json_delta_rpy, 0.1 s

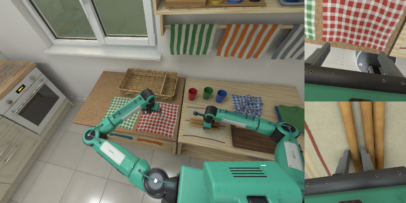R 548 8 17, 0 1 -100, 100 -2 0, 26. L 495 391 185, 0 0 -100, 0 -100 0, 110. Base. Camera 19 180 1038, 55 22 -80, 23 -97 -11

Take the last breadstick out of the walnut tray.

{"right": {"position": {"x": 0.5, "y": 0.4, "z": 8.0}, "grip": 0.31}}
